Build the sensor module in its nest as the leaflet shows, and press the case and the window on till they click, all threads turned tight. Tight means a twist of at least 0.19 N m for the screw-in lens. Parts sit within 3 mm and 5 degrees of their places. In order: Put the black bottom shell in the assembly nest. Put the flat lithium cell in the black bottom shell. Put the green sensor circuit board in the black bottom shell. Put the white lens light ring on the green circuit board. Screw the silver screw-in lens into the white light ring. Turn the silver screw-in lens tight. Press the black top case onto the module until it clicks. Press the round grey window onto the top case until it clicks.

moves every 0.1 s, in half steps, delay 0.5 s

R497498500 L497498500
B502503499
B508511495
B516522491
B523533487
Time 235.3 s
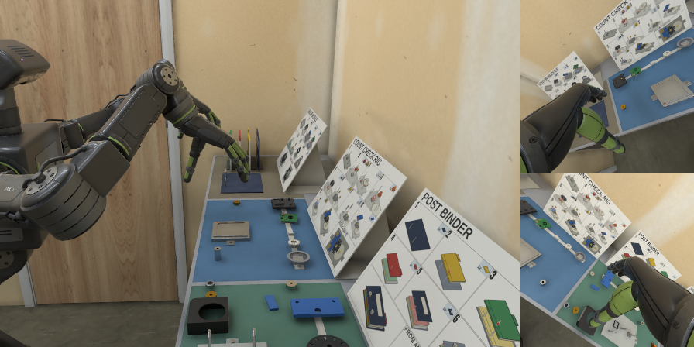C518 R479568456500600500598500520096t515488623i521606624m504606625r487607622l472604602e432555387 L452574571499600500402499480096t515512623i521394624m504394625r487393622l472396602e379562611

B528541484
B533547481
R500498500 B535550480
B536550479
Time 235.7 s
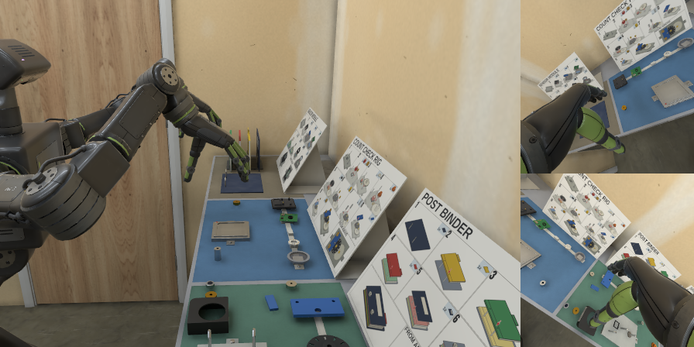C518 R479568457501600501598499519096t515488623i521606624m504606625r487607622l472604602e432555389 L454573572499600500402499481096t515512623i521394624m504394625r487393622l472396602e381562613

L498496494 B534548480
B530543483
B525536486
B519527489
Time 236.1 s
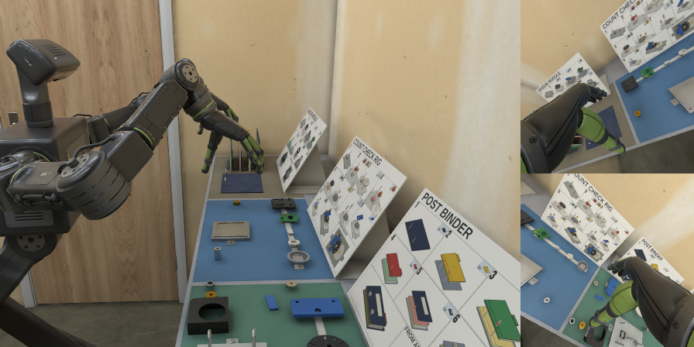C518 R488568473500600500599500514096t515488623i521606624m504606625r487607622l472604602e436555404 L468574589499600500401499486096t515512623i521394624m504394625r487393622l472396602e395563630

B511516493
hold
hold
hold
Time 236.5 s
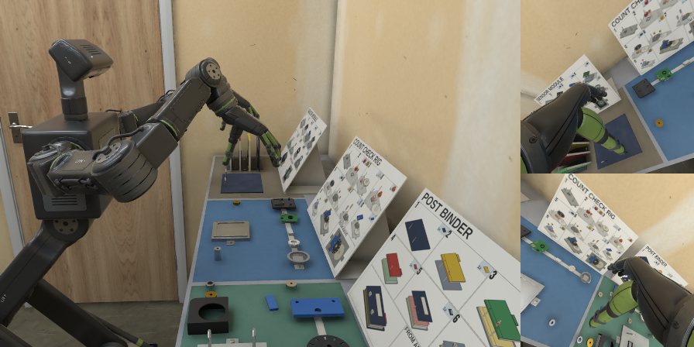C518 R498568488500600500600500508096t515488623i521606624m504606625r487607622l472604602e442555421 L485574605499600500400499492096t515512623i521394624m504394625r487393622l472396602e415562650

hold
hold
hold
hold
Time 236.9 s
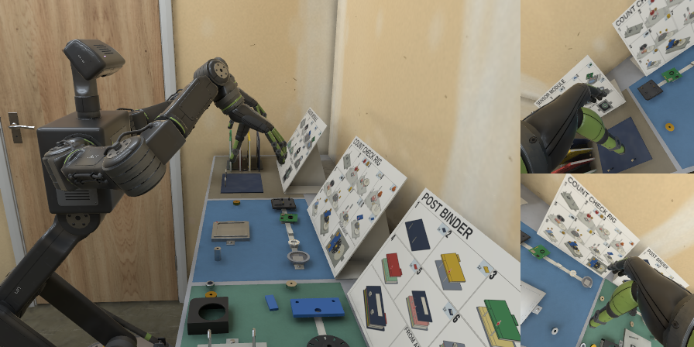C518 R500568491500600500600500507096t515488623i521606624m504606625r487607622l472604602e444555427 L489574608499600500400499493096t515512623i521394624m504394625r487393622l472396602e423562657

hold
hold
hold
hold
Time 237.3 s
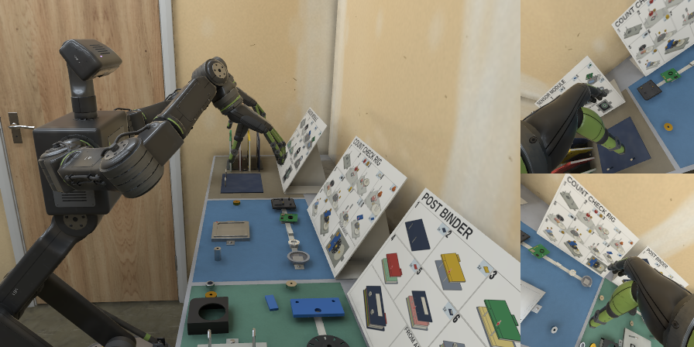C518 R500568491500600500600500507096t515488623i521606624m504606625r487607622l472604602e444555428 L489574608499600500400499493096t515512623i521394624m504394625r487393622l472396602e422562657

Rr500497501
Ri501500500m501500500r500476499l501488505
Ri502500500m502500500r501442481l505457504
Ri502500500r502441455l507438480
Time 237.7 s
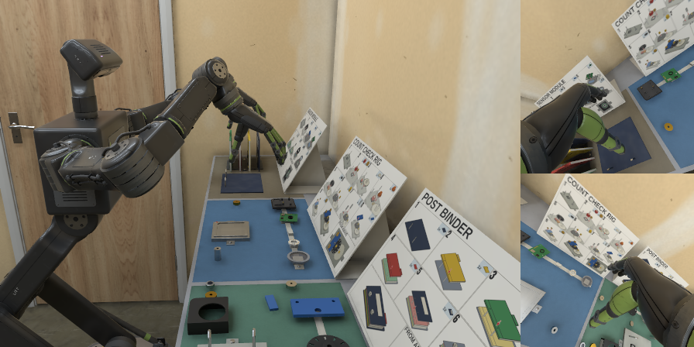C518 R500568490500600500600500507096t515488623i521606624m504606625r487607622l472604602e444555428 L489573608499600500400499493096t515512623i521394624m504394625r487393622l472396602e422562657

Rr503464451l505452456
Rl503480459
hold
Rr500500497l500501492
R498502504t500501500i500496501m500499500r500501495 L494498505
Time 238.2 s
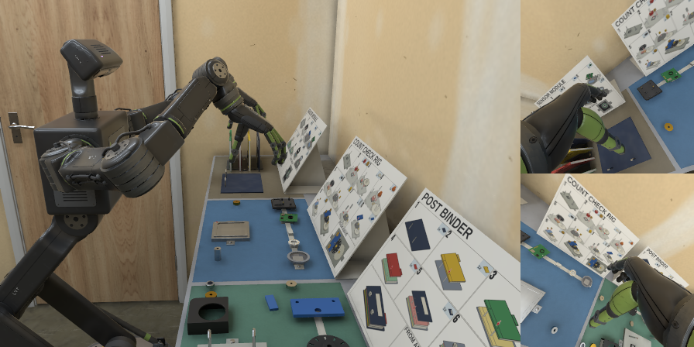C518 R500568491500600500600500507096t515488623i522605624m505606625r487575619l474586609e444555428 L489574608499600500400499493096t515512623i521394624m504394625r487393622l472396602e422562657

R502510517t500513504i500491503m500493501l500500497 L481498524
R507520536t500504501i501497501m500495500 L467500550
R514534562t500515503i500492501m500491500r500500498l500500498 L452502573
R520548581t500497499i500502499m500500499r500500499l500500499 L444500588
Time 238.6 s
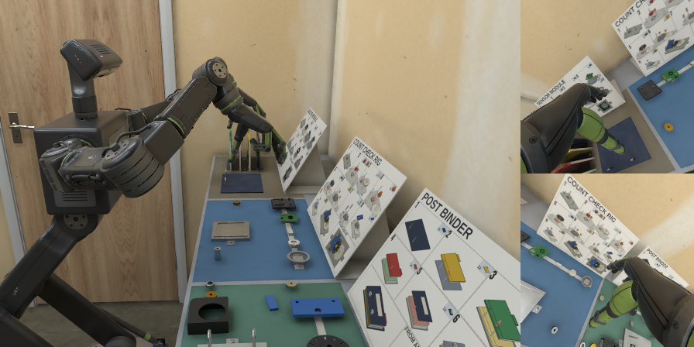C518 R500568491500600500600500507096t515488623i523606624m506606625r490539571l479538564e444555428 L489574608499600500400499493096t515512623i521394624m504394625r487393622l472396602e422562657

R522554589r500500501l500500501 L442500592499500498500
R522554589r500500501 L446500584
R522556589 L459500559502500499500
R524556588 L475498535
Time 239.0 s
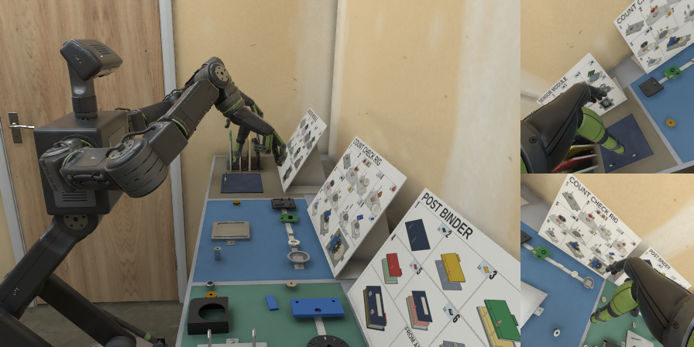C518 R501570494500600500600500507090t515496625i523600626m506601626r490540566l479539560e446555430 L485574613499600500400499493096t515512623i521394624m504394625r487393622l472396602e417564660

R524556585 L488498513
R522556587
R522554589
R522554589
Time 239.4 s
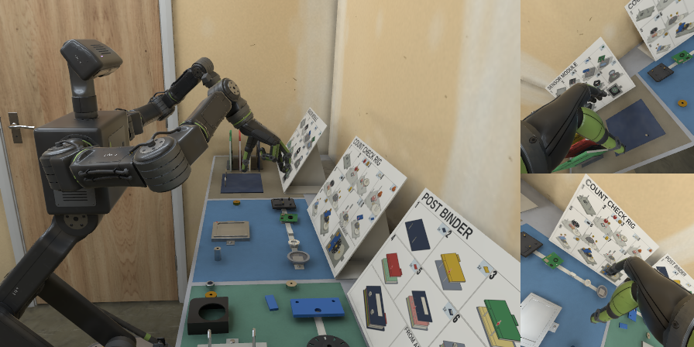C518 R506582513500600500600500507090t515494624i523597627m506601625r490540566l478539560e456558443 L474574632500600499400500493096t515512623i521394624m504394625r487393622l472396602e398567668

R522554589
R522556587
R522554587
R524554588
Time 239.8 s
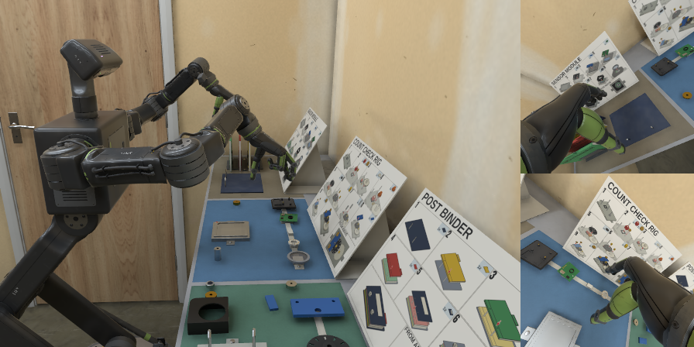C518 R511594533500600500600500507091t515493624i523597627m506601625r490540566l478539560e463562459 L471575637500600500400500493096t515512623i521394624m504394625r487393622l472396602e392568669

R522554587
R520554575
R512554548
R506546519
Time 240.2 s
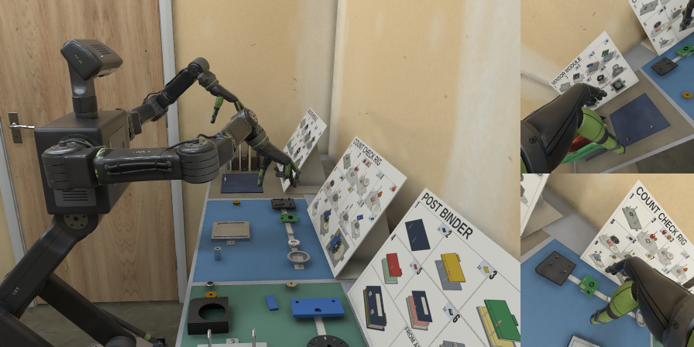C518 R517607553499600500600501507091t515493624i523597627m506601625r490540566l478539560e467567478 L471575637500600500400500493096t515512623i521394624m504394625r487393622l472396602e392568669

R501524502
hold
hold
hold
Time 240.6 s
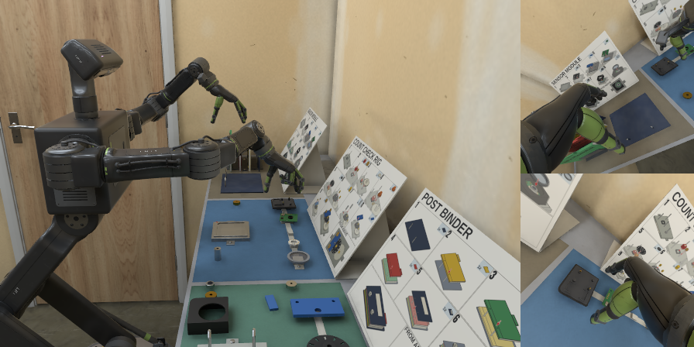C518 R522619572499600500600501507091t515493624i523597627m506601625r490540566l478539560e464573500 L471575637500600500400500493096t515512623i521394624m504394625r487393622l472396602e393568668

L497498500
hold
R497496497 L497496497
R496494495 L496494495
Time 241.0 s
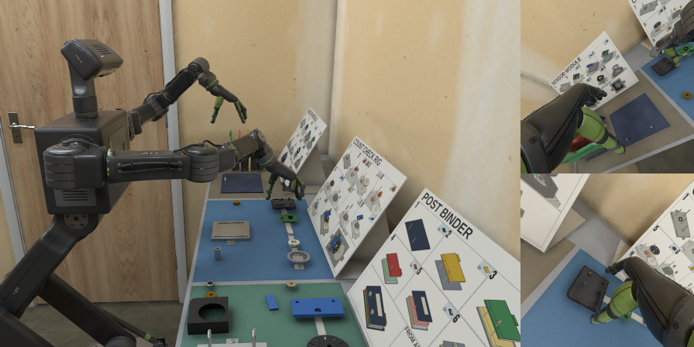C518 R523626575500600500600500506091t515493624i523597627m506601625r490540566l478539560e463576503 L471574637500600500400500493096t515512623i521394624m504394625r487393622l472396602e393568668

hold
hold
hold
R500516500
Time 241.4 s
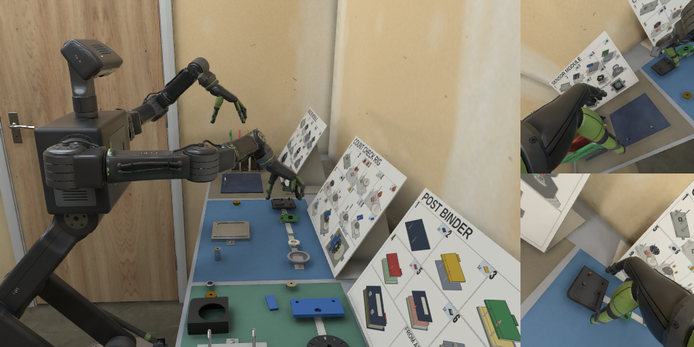C518 R523626575500600500600500506091t515493624i523597627m506601625r490540566l478539560e463576503 L470575637500600500400500493096t515512623i521394624m504394625r487393622l472396602e392568669

R501532502
R500536500
R500530497
R497518497
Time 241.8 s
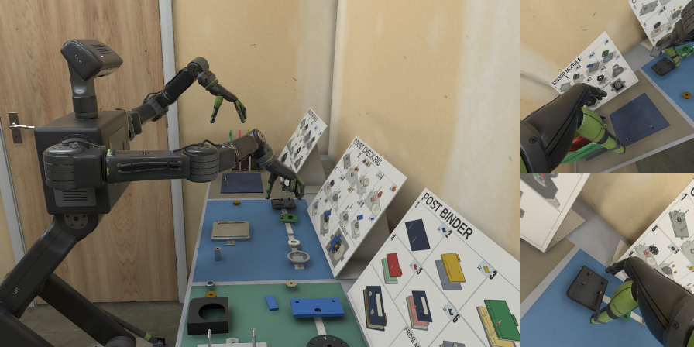C518 R523626575500600500600500506091t515493624i523597627m506601625r490540566l478539560e464576503 L470574637500600500400500493096t515512623i521394624m504394625r487393622l472396602e393568668

hold
hold
hold
Rt500506500i501502498m500494500
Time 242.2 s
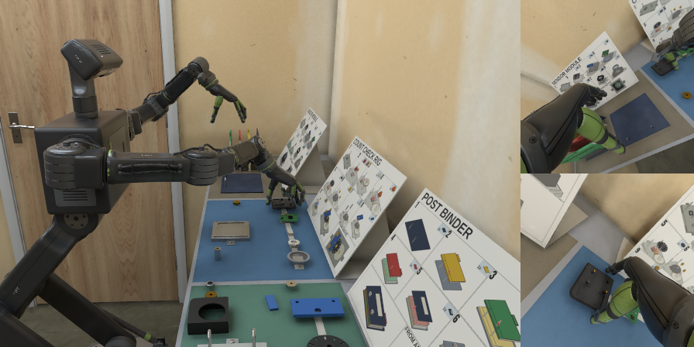C518 R523632575500600500600500507091t515493624i523597627m506601625r490540566l478539560e463579504 L470574637500600500400500493096t515512623i521394624m504394625r487393622l472396602e393568668

hold
Rt500506500m500494500
Rt500505500i500503498m501494500
Rt500501500i500506498m501494500
Rt500502501i500508498m500499501
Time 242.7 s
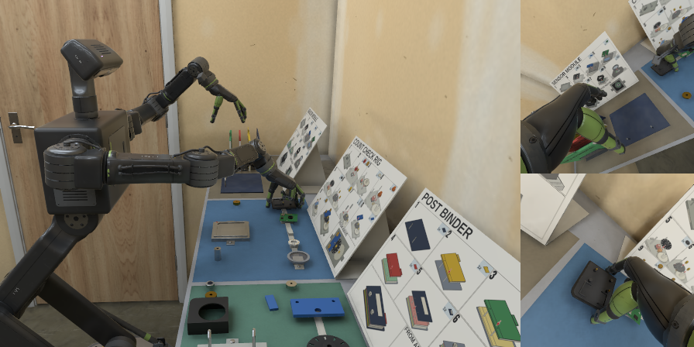C518 R523634575500600500600500506091t515493624i523597627m506601625r490540566l478539560e463580504 L470574637500600500400500493096t515512623i521394624m504394625r487393622l472396602e393568668

Rt500511501i500504499m500497500r500500499l501500499
Rt501520501i500498501m500493500r500500497l501500497
Rt501523500i500492502m500489499
Rt500519499m500486499r500500497l501500497
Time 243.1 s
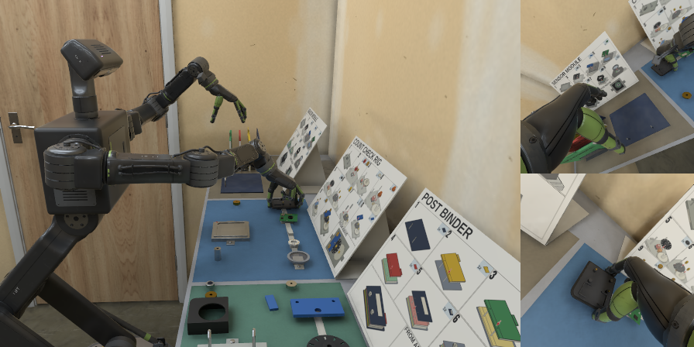C518 R523634575500600500600500506081t515499624i524596627m506593625r490540566l478539560e463580504 L470574637500600500400500493096t515512623i521394624m504394625r487393622l472396602e393568668

Rm500485499r500500497l501501497
Rr500500497
Rr500500497l500500498
Rt500519500r500500497l500500498
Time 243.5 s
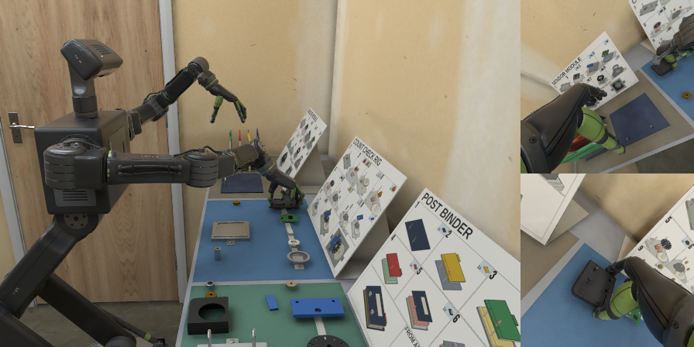C518 R523634575500600500600500506078t516503625i523598627m506595625r490540564l479539558e463580504 L470574637500600500400500493096t515512623i521394624m504394625r487393622l472396602e393568668

hold
Rr500501498l500501498
hold
R497492497
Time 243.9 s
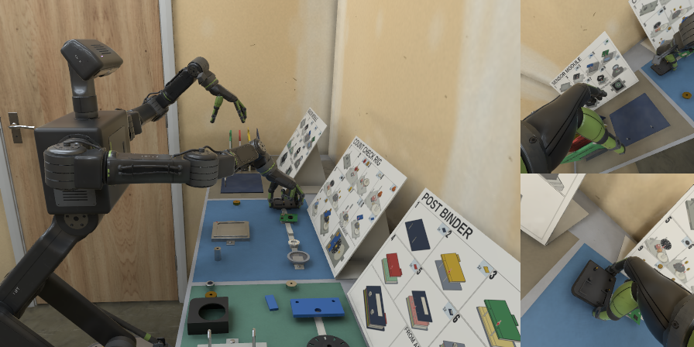C518 R523634575500600500600500506078t516503624i524597627m506595625r490540561l479540555e463580504 L470574637500600500400500493096t515512623i521394624m504394625r487393622l472396602e393568668

R497482497r499501499l500501499
R499464496
R495446494
R479448476497500500500r500501499l500501499
R455468449494500500500e514492437
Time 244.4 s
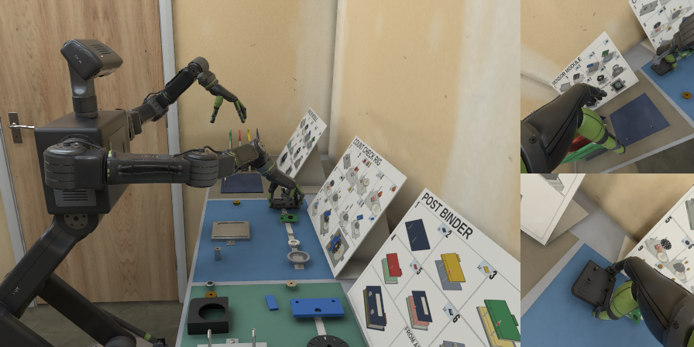C518 R523634575500600500600500506078t516503625i524597627m506595625r491541557l479540552e463580504 L470574637500600500400500493096t515512623i521394624m504394625r487393622l472396602e393568668

R443486428493500501500e514498416 L497498497
R435494422493500501500e510496414
R433498420492500499500 Le497498500
R432500421490500501500
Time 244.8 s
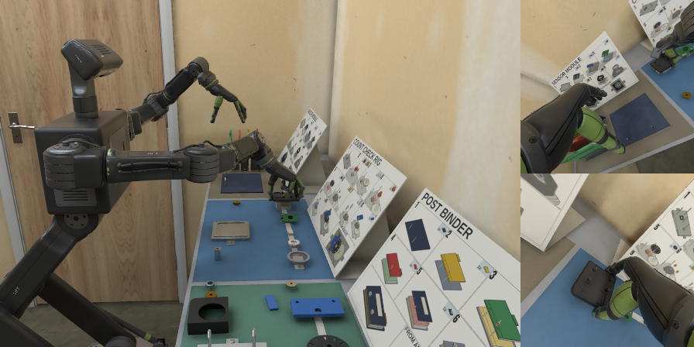C518 R522625574500600500600500507078t516503625i524597627m506595625r490541557l478541551e464576503 L470574637500600500400500493096t515512623i521394624m504394625r487393622l472396602e393568668

R433498423491500502500
R433500423491500502500
R433498420493500501500
R433498420493500501500
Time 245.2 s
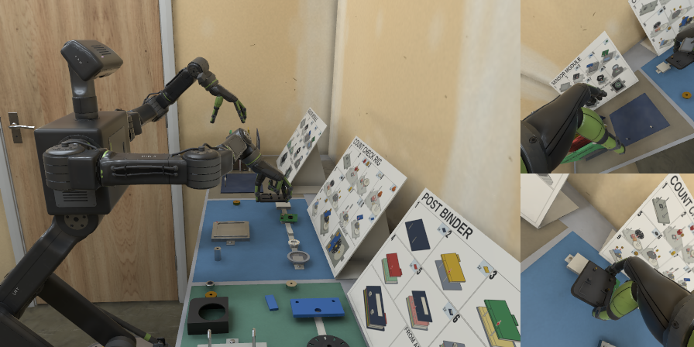C518 R510623559501600495600499507078t516503625i524597627m506595625r490542556l478542551e467574486 L470574637500600500400500493096t515512623i521394624m504394625r487393622l472396602e393568668

R436500423491500502500e487502442
R438504429491500502500
R453512446493500501500t499519499r500501500
R472524468
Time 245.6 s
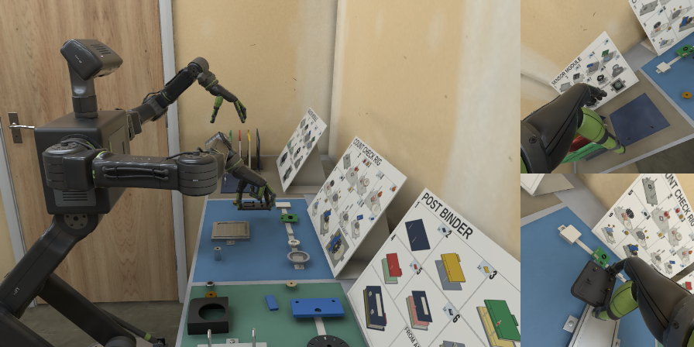C518 R496623543501599489600499507078t516503625i524597627m506595625r490542556l478542551e466573470 L470574637500600500400500493096t515512623i521394624m504394625r487393622l472396602e392568669

R487526485
R496512495498500501500
hold
hold
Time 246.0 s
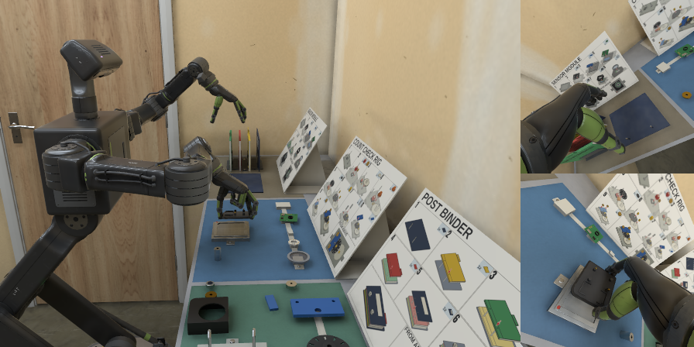C518 R483623527502599484600499507078t516503625i524597627m506595625r490542556l478542551e463572457 L470574637500600500400500493096t515512623i521394624m504394625r487393622l472396602e392568669

R497498497
R496504498503500500500
R493514501507500499500
R493516501507500499500
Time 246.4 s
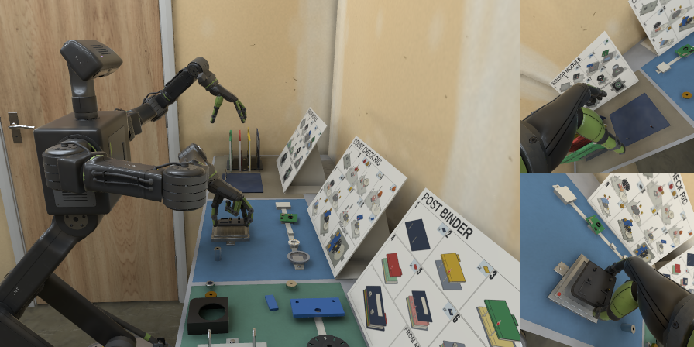C518 R481627524501598483600500507078t515503624i524597627m506595625r490543556l478542551e462574454 L470574637500600500400500493096t515512623i521394624m504394625r487393622l472396602e392568669

hold
hold
hold
R502496499
hold
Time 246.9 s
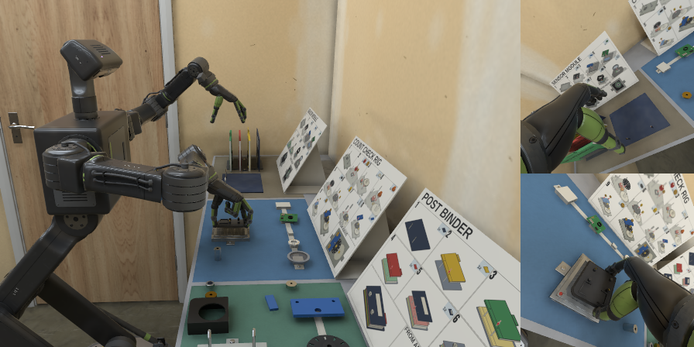C518 R480629525501599485600500507078t515503624i524597627m506595625r490543556l478542551e462576453 L470574637500600500400500493096t515512623i521394624m504394625r487393622l472396602e392568669

hold
hold
R499502498
R498506501
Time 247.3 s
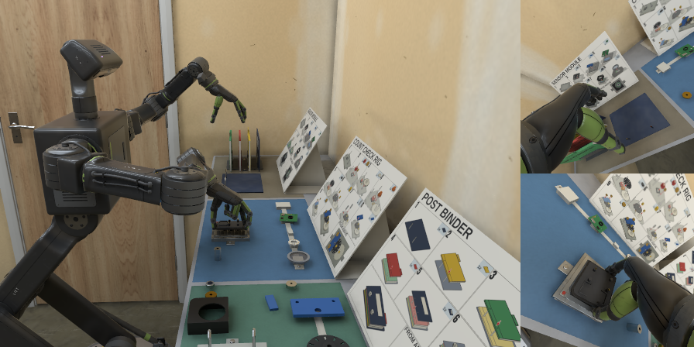C518 R480630525501599486600499507078t515503624i524597627m506595625r490543556l478542551e462576453 L470574637500600500400500493096t515512623i521394624m504394625r487393622l472396602e392568669

R498506501
R498502501
R498500501
Rt500514501i500498501m499489500
Rt500505500i500499500m500496500
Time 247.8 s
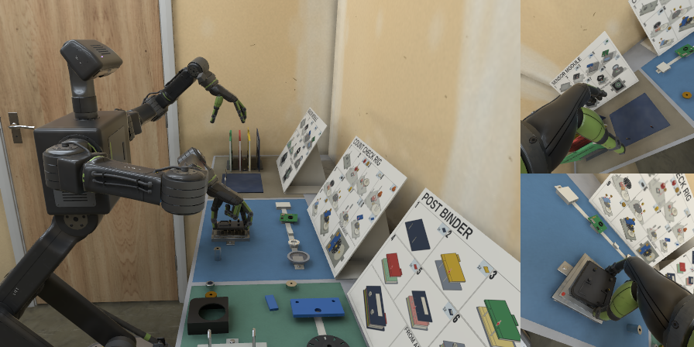C518 R481630525501599486600499507078t515503624i524597627m506595625r490543556l478542551e462576453 L470574637500600500400500493096t515512623i521394624m504394625r487393622l472396602e392568669

Rt500499500i500501500m500501500
Rt500497500i500502500m501503500
Rt501497500m501504500
hold
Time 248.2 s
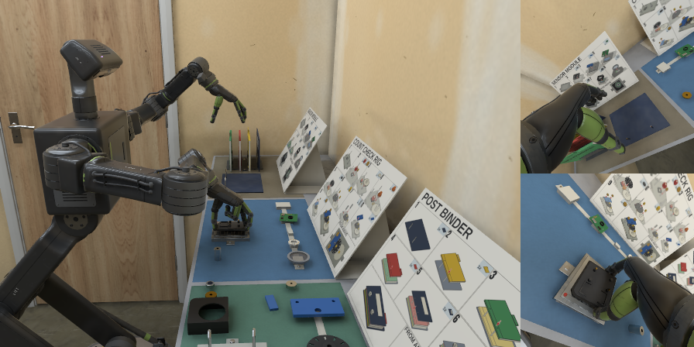C518 R481631526501599486600499507078t514503624i524597627m506595625r490543556l478542551e462577454 L470574637500600500400500493096t515512623i521394624m504394625r487393622l472396602e392568669

Rt500498500
Rt500498500
hold
hold
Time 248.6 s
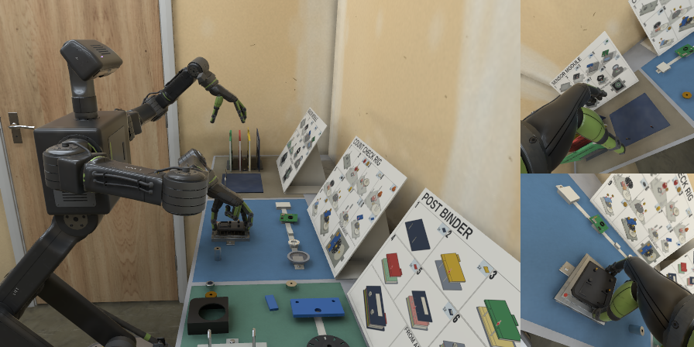C518 R481631526502599486600499507083t514500624i524598627m506597625r490543556l478542551e462577454 L470574637500600500400500493096t515512623i521394624m504394625r487393622l472396602e392568669

R497496497
R497484497503500500500
R499468498507500499500t500497500i500503499r500499502l500499501
R499460496517500501500i500504499r500498504l500498504
R499460493524500503500i500502499r500499503l501497504
R498474494518500503500r500499506l501499505
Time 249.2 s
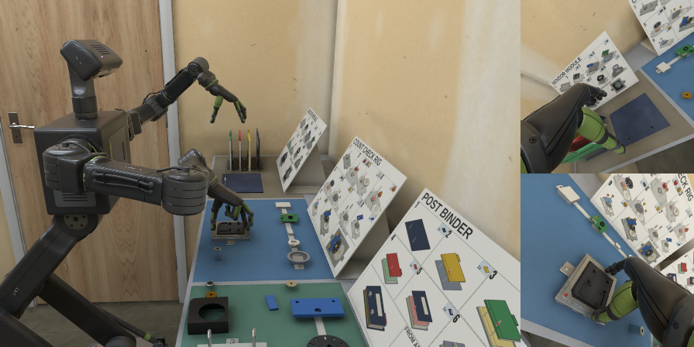C518 R481631526502599486600499507086t515497624i524597627m507599625r490543556l478542551e462577454 L470574637500600500400500493096t515512623i521394624m504394625r487393622l472396602e392568669

R497490497i500500499
Rr500499505l500500503
R500498500r500500502
Ri500501500r500500502l500500502
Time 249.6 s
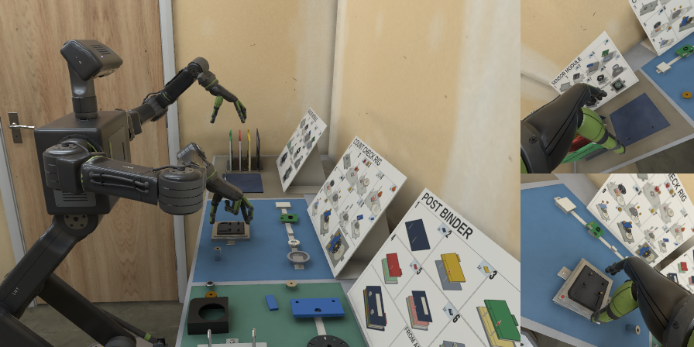C518 R481625526501600495600499507089t515494624i523598627m507599625r490541559l478540553e461575450 L470574637500600500400500493096t515512623i521394624m504394625r487393622l472396602e392568669

hold
Rm499499500
Rt500499500i498502500m499486498
Rt500496499i495504499m498459484
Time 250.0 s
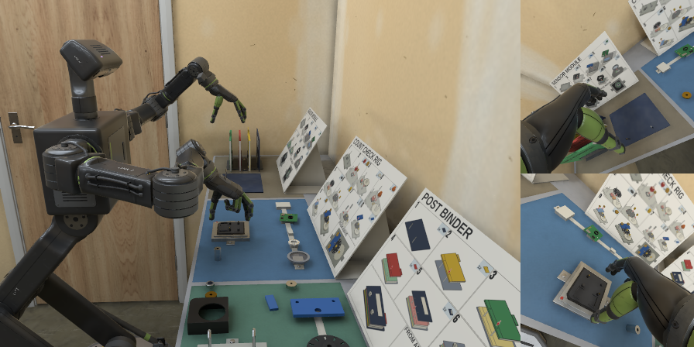C518 R481623526500600500600500507090t515494624i523598626m507599625r490540565l478539558e459575446 L470574637500600500400500493096t515512623i521394624m504394625r487393622l472396602e392568669

Rt500495499i493505498m499449461
Rt500495499i494504498m501464456
Rm501486469
hold
Rm500499495
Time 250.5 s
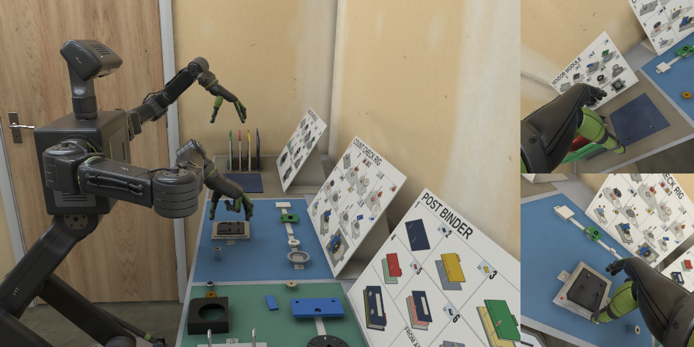C518 R481623526500600500600500507089t515494624i523600626m506595625r490540566l478540559e459575446 L470574637500600500400500493096t515512623i521394624m504394625r487393622l472396602e392568669

hold
hold
R504498480t501504501i500492502
R511498461500498500500t500512501i499481497
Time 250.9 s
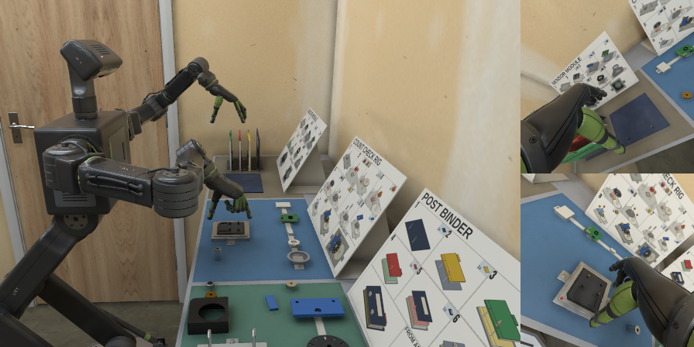C518 R481623526500600500600500507072t515488623i516606624m506544579r490540566l478540559e459575446 L470574637500600500400500493096t515512623i521394624m504394625r487393622l472396602e392568669

R518498439500496500500t500513501i500483496
R524498424500496500500t500512498i500486488
R527500415500496500500t500510493i501488486
R527500415500496500500t500512485i501489489
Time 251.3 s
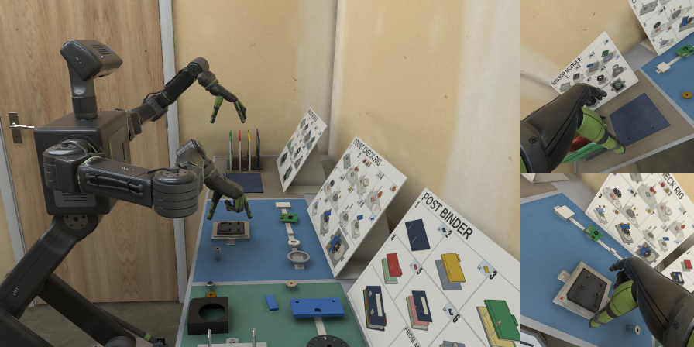C518 R481623525500600500600500507071t515488623i515605624m506543574r490540566l478540559e459575446 L470574637500600500400500493096t515512623i521394624m504394625r487393622l472396602e392568669

R527498415500496500500t501510485i502491495
R527498415500496500500t501511489i501498498
R527498415502496499500t500504498i500499499
R527500415502496499500t499503500i500495499m500500498r500500499l501500499
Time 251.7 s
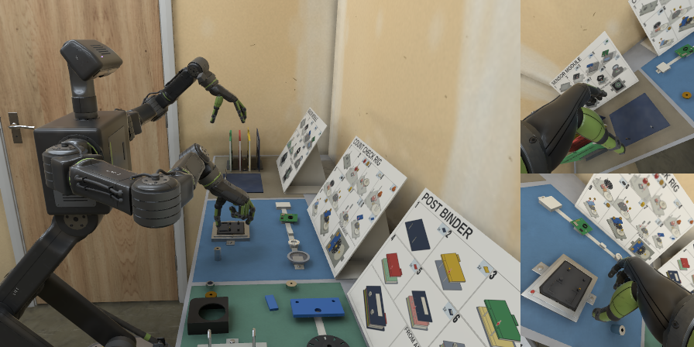C518 R486623512500600500600500509044t515504623i515582616m506543574r490540566l478540559e452574434 L470574637500600500400500493096t515512623i521394624m504394625r487393622l472396602e392568669

R529500414500496500500t500504499i500498500m500501500r500499500l501499501
R527498415500496500500
R527498415500496500500t501502498i500498500r499500500l500500501
R527498415500496500500t501505498i501493498m500500497r500501498l500500498
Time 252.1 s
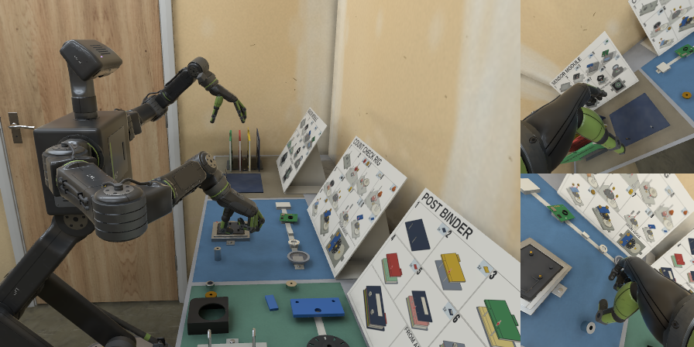C518 R492623494500600500599500513025t516518607i517573607m506543574r490540566l478540559e439574420 L470574637500600500400500493096t515512623i521394624m504394625r487393622l472396602e392568669

R529498417500494500500t500501500i500499500m500499500r500501500l500500499
R529498417t500500501i499503501m500500501r500500501l500500501
R527500415500496500500l500500501
R527502418499496498500
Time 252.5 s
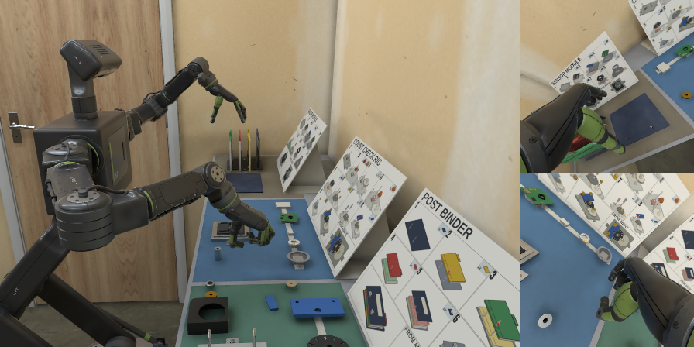C518 R498623475500600500599500516020t516522607i517570607m506544574r490540566l479539560e427574412 L470574637500600500400500493096t515512623i521394624m504394625r487393622l472396602e392568669

R522516431499496498500
R517532446
R508544469
R502542490e500504500
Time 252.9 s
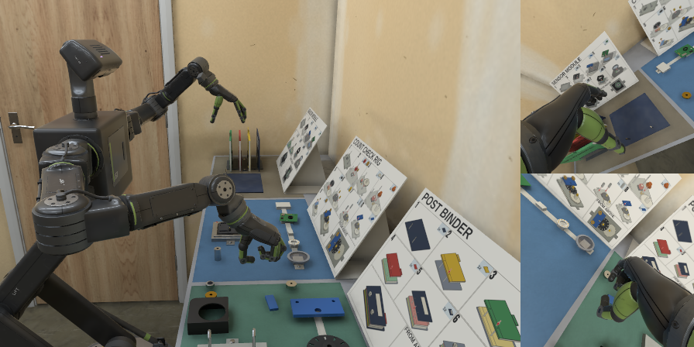C518 R505623457499600500598501519018t517524606i517569607m506544574r490540566l479539560e419574408 L470574637500600500400500493096t515512623i521394624m504394625r487393622l472396602e392568669

R499526498e500500500
Re500498500
hold
hold
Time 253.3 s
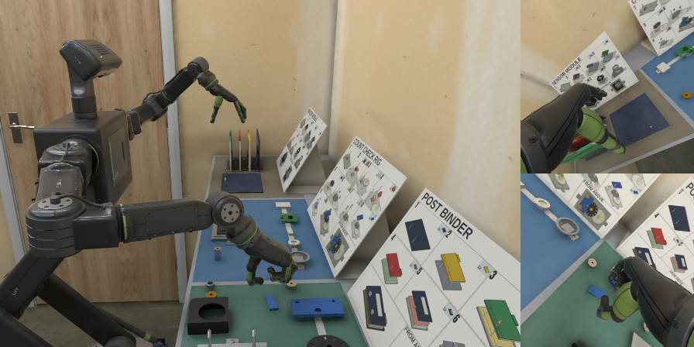C518 R510628443500600500598500521019t517523607i517570608m506544574r490540566l479539560e417575407 L470574637500600500400500493096t515512623i521394624m504394625r487393622l472396602e392568669

hold
hold
R498498501
R500498503
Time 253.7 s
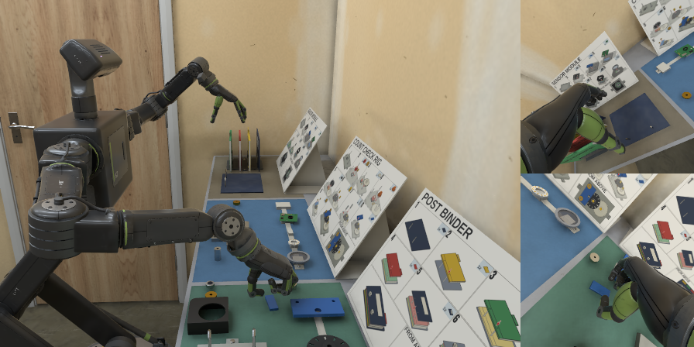C518 R510633443500600500598500522019t517523607i517570608m506544574r490540566l479539560e417576407 L470574637500600500400500493096t515512623i521394624m504394625r487393622l472396602e392568669

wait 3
R498514501
R498530504
R498536504
R498530501
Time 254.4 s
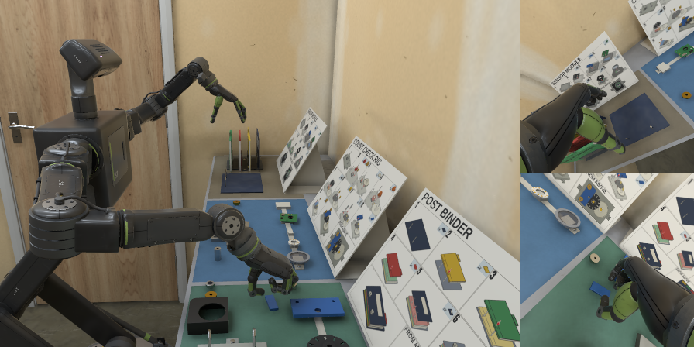C518 R510633443500600500598500521019t517523607i517570608m506544574r490540566l479539560e417576407 L470574637500600500400500493096t515512623i521394624m504394625r487393622l472396602e392568669

R497516500
hold
hold
R497504500t501505500i501496501
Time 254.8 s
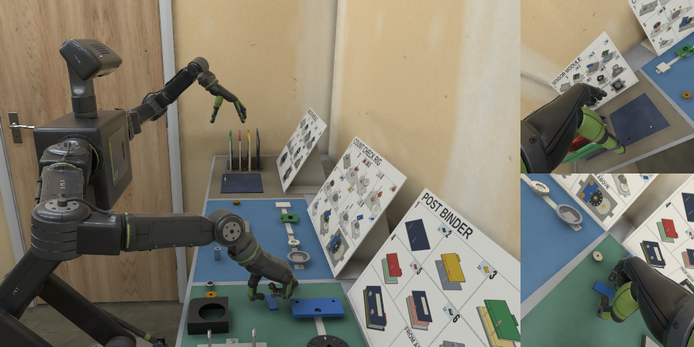C518 R510637444500600500598500521019t517523607i517570608m506544574r490540566l479539560e418576408 L470574637500600500400500493096t515512623i521394624m504394625r487393622l472396602e392568669

hold
Ri501496501
Ri500496501
Ri500496501
Rt500502500i500495501
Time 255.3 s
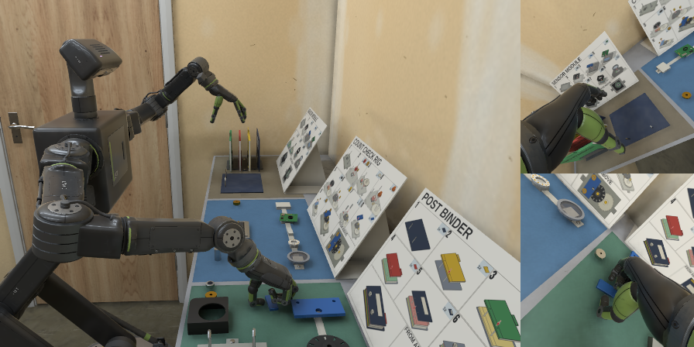C518 R510640444500600500598500521019t517523606i517570607m506544574r490540566l479539560e418577408 L470574637500600500400500493096t515512623i521394624m504394625r487393622l472396602e392568669

Rt500503500i500495501
Rt500503500i500495500
Rt500500499i500499500
Rt500502498i500498498m500500499r500500498l500500499
